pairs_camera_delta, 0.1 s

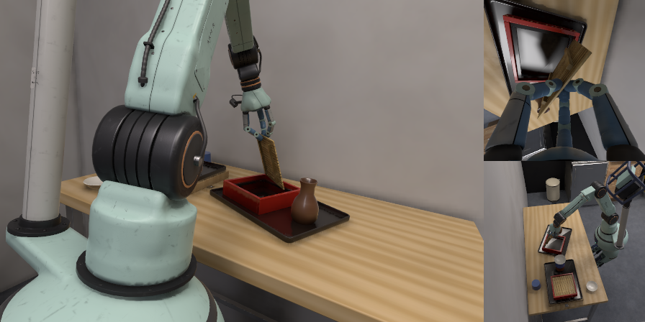R 69 -79 923, 26 90 35, 91 -35 23, 1, tips 0 -12 144, 6 4 143, -6 3 143. Base. Camera 355, 8 -96 -25

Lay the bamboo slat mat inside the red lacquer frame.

position x=+5 y=+11 z=+3 rotation rx=-0.3 ry=-2.9 rz=-1.6 grip=-1 thumb thumb_x=+0 thumb_y=+6 thumb_z=-3 index index_x=-8 index_y=-5 index_z=-4 middle middle_x=+8 middle_y=-5 middle_z=-5 | base forward=+0 left=+0 turn_left=+0.0
